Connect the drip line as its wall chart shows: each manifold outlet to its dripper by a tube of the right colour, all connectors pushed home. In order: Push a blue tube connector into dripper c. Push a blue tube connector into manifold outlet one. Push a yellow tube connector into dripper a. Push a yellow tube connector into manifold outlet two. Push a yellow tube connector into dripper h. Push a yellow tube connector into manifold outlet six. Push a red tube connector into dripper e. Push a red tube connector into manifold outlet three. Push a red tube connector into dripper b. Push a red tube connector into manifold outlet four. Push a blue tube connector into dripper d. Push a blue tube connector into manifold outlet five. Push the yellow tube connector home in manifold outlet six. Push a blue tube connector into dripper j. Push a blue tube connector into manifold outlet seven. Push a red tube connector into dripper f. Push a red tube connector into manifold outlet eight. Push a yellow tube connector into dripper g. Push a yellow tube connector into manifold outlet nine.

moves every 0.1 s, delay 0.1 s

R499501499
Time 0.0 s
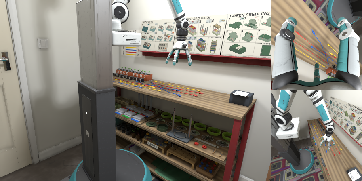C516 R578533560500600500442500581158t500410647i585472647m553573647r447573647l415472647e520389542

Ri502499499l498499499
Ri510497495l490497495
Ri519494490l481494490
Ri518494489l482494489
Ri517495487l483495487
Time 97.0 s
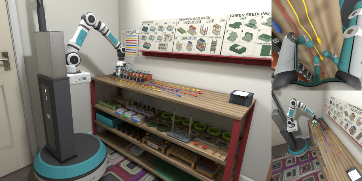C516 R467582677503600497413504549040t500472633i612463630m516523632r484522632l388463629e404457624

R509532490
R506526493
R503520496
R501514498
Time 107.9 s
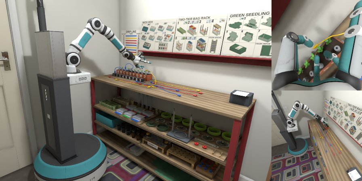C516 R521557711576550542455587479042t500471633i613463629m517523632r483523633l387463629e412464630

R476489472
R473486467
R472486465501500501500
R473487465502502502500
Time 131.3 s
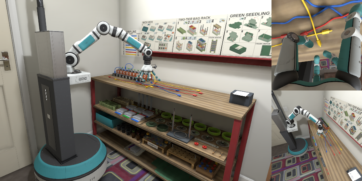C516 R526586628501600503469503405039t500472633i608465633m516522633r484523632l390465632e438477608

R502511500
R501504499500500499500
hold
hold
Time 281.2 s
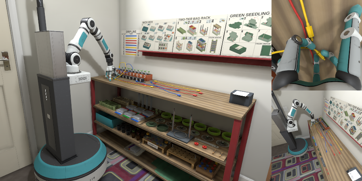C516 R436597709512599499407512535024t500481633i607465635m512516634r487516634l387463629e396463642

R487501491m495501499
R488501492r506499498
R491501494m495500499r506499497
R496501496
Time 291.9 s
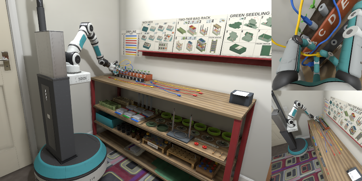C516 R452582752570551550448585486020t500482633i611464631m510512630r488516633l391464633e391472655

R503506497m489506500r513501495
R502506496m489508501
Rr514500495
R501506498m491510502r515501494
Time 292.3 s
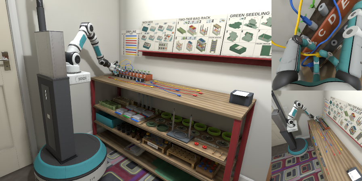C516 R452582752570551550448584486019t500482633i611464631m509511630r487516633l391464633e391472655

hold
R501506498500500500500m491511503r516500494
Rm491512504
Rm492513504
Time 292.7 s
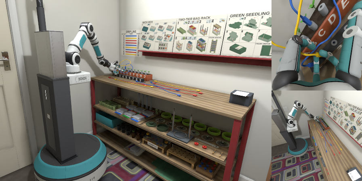C516 R452582752570552549448584486020t500482633i611464631m509511630r487516633l391464633e391472655

Rm492514504r517500493
Rt500499500m493515504r517501493
R501505498t500495500m495519504r515504493
R501503497t500492499m498523503r512507493
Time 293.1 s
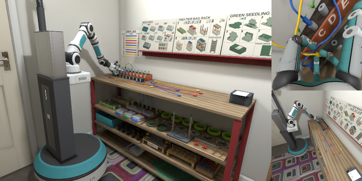C516 R453582752570552549448584486022t500480633i611464631m510513631r488517633l391464633e391472655

R501502497t500490500m501527503r509510494
R500502497t500491500m502528502r506510494
R500502498m502523501r505510495
R499503497m501520502r503507497
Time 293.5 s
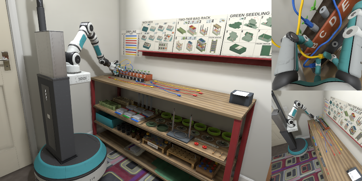C516 R454580752570551549448584486045t500469633i611464631m515528631r488527630l391464633e391471655

Rm500518502r503505498
R497505497m500514503r502503499
R497505497m500512503
R498504497m500510504r502502500
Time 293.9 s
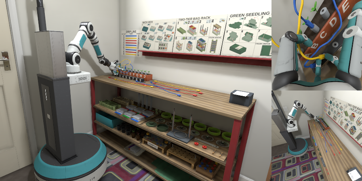C516 R453580752570552549448584486052t500468633i611464631m516534631r487530630l391464633e390471654

Rm500508505r501500501
R500502499m501505505r498498502
Rm501503504r495496502
Rm502501504r494496502
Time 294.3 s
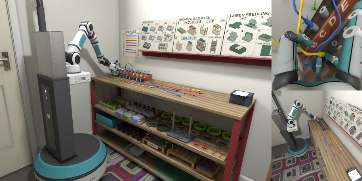C516 R452580751570552549448584485052t500468633i611464631m515535633r486529632l391464633e390470654

Rm502500503r496497501
Rm502499503
Rm502498502r499499500
Rm502498502
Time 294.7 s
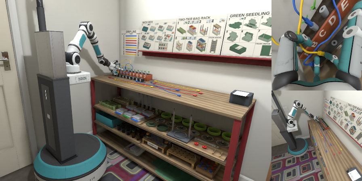C516 R452580751570552549447584485050t500468633i611464631m515532634r482526632l391464633e390470654

Rm502498501
Rm503497501
Rm503497500
R502498500498498498500m504497500
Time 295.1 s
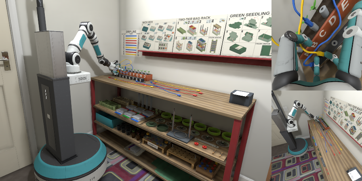C516 R452581752570552549448584486048t500468633i611464631m517528634r481526632l391464633e390471654

R502494501495497497500m504497500
R502490501493495496500m501498499
R501488501491493496500m499500499r501499500
R501491501493495497500t500504500m496498499r503496500
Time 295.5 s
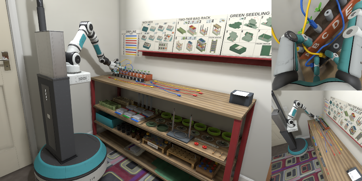C516 R453578752569553549453584475048t500468633i611464631m520525634r481526632l391464633e390470653

R500496500497498498500t500507500m495495499
R500500499499499499500t500508500m494493499r503496500
Rt500506500m496496499r503496500
Rm497497500r503496500
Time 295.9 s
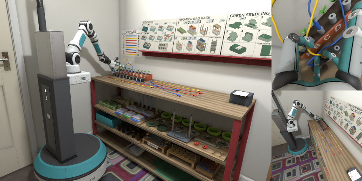C516 R453576753569554548456584469033t500477633i611464631m514520633r485521633l391464633e390469652

Rt500503499i501500499m499498499r502498499l497499497
R500503498t500501500m500499500r501499500l496499496
R499505497t500503500m498497500r502497500
R499506497t500504500i502499498m497496500r503496500
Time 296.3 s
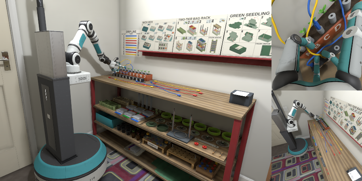C516 R453577753569554548455584469028t500479632i610464632m513518632r487519633l391465633e390469652

R499507497t500505500m497496500r503496500
R499508497t500505500m497496500r503496500
R499508498m497496500r503496500
R499508497t500504497i500500499m497497498r503497498l497499497
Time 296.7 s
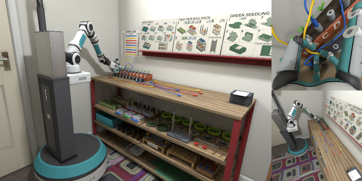C516 R452579752569554548456584469015t500485633i612463630m510511632r489512632l391465633e390470654

R499509497t500509493i497501503m494495495r507494494l501500500
R499510497t500509494i494502505m493496496l504501503
R499510497t500504498i493503506m495500499r506499498l506502505
R499511497t500500501i493502505m496503502r504503502l505502504
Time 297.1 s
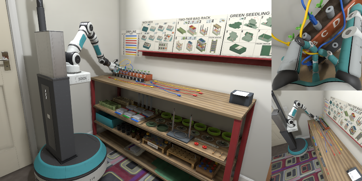C516 R452581752569554549456584469006t500490629i606466636m510505628r490506629l398467638e390471655

R500512497i494502505m497504502r503504502
R500513497t500500501m497505503l501500500
R501510498t500500501l499500499
Rt500500501i501500499r503505503l497499497
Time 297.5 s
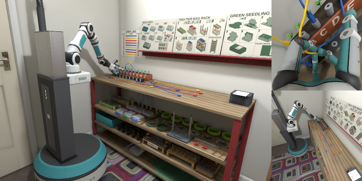C516 R452583752569554549456584469007t500488630i600467640m510503627r489504628l402468641e391472656

R501509498t500500501i504499497m497507504l494498495
Rr503507504l492497494
Rl491497493
R501508498t500500501i502499498m501506505r499505504l491497493
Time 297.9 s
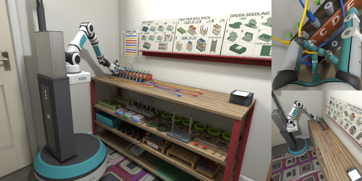C516 R452583752569554549455584469007t500488631i603466637m510503627r490504628l398467638e391472656

R501506498t500496501i503499497m503508505r497508504l493498494
R501504498t500490501i506498495m507514506r494513505l493498494
R501499498t500485501i508497493m508517505r494513503l493498494
R500495498t500487500i507498494m506514503r493514502l493498494
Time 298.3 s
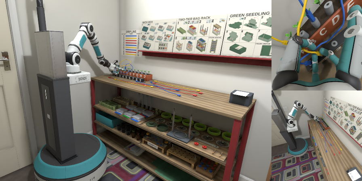C516 R452583752568555548455584469024t500478633i609465633m516513631r485511630l392465633e391472655

R500495497t500490500m502513502r494515503l496499496
R500496498t500494500m499507501r496514503l498499498
R501497498r498512502
R500497498t500498500r500510502
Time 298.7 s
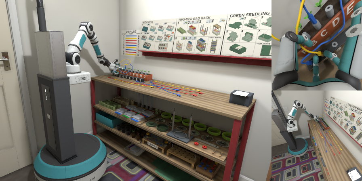C516 R452581752569554548455584469044t500469632i613464629m517524633r481523632l387463629e390470654

R498498497t500499500r501508502
R496498495t500501500
R494496492r501503501
R490493490t500502500r501496499
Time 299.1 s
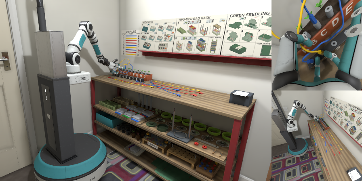C516 R450579750569554548455584469048t500469632i613464629m517524633r482530634l387463629e389469653

R485492484t500502500r501494499
R480490479r501494499
R476488473
R474487469
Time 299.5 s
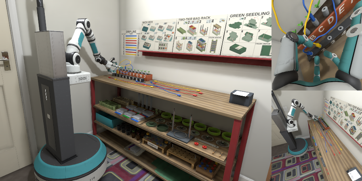C516 R441575742569554549456584469043t500471632i613464629m517524633r483524633l387463629e384463646

R472486467500501501500
R473485466499502502500
R477486468499504506500
R482488471499507512500
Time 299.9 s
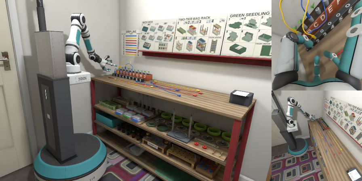C516 R429569729568557546451582470042t500471632i613464629m517524633r483524632l387463629e378454632

R489490473499510517500
R495493473499512521500t500498500m499499500r500499500
R498496473499514522500t500501500
R499498471498516522500t500500499i499500501m498498499r501498499l501500501
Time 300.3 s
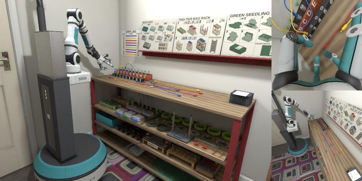C516 R425566717556575536426565481042t500470632i613464629m517523633r483523632l387463629e377450619

R500500471497517522500t500499500i500499500m500499500r500499500l501500500
R501502472496518521500t500501500i500499500
R502503474494517520500i500501500l499500499
R502503476492517521500i500501500l498500498
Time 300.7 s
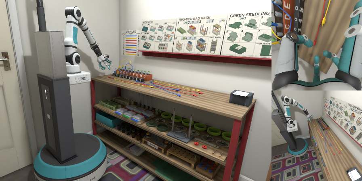C516 R424567705538591519408539500040t500471632i613463629m516522633r483522632l391464632e377448612

R502504479492516522500
R503505482492514522500l496499496
R503505485493513523500l498499498
R503506487494513523500
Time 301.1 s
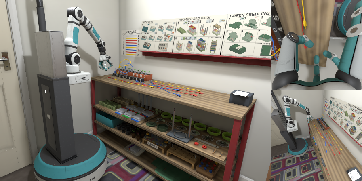C516 R424569696508600504402507519040t500472632i613464629m516522633r483522632l391465632e382449616

R503506489496511523500l497499498
R503506492497509522500l496499496
R503505495498507517500
R502504497499505511500
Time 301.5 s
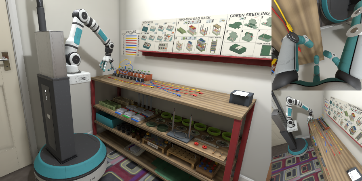C516 R424571693478597501408479533040t500472632i613464629m516522633r483522632l388464630e391452622

R501502497500502506500
R500501498
hold
hold
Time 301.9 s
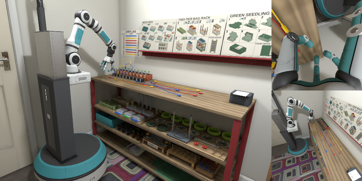C516 R423571693472596501410474534040t500472632i613464629m516522633r483522632l387463629e392453623

R500507494
R499515489
R497524483
R496530481
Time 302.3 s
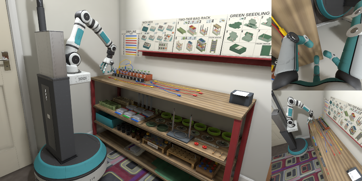C516 R423576690472596501410474534040t500472632i613464629m516522633r483522632l387463629e393453623

R497530484
R499526489500500499500
R500522494
R500518497
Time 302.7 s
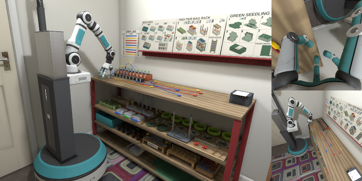C516 R422589685473596501410474534040t500472632i613464629m516522633r483522632l387463629e396455626

R500515499
R500511499
R503506500
R506502501
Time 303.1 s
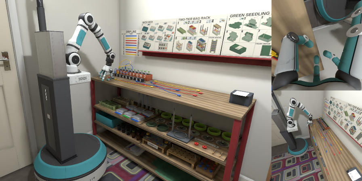C516 R422593685473596501410474534040t500472632i613464629m516522633r483522632l387463629e398457629

R511501502
R515500503
R516498503
R515495504
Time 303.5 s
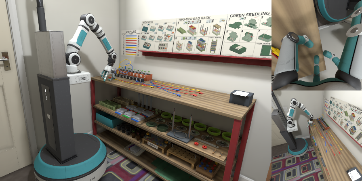C516 R428593687473596501410474534040t500472632i613464629m516522633r483522632l387464629e401459630

R511487504501501497500
R510478507501503494500
R514468514501505489500
R521464521500506486500
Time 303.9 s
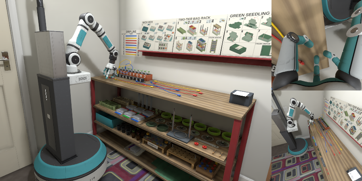C516 R434584691482598503409482538040t500472632i613464629m516522633r483522632l387464629e397456627

R526466527499508486500
R528473528497509487500
R523483523497508491500
R515491515497505494500
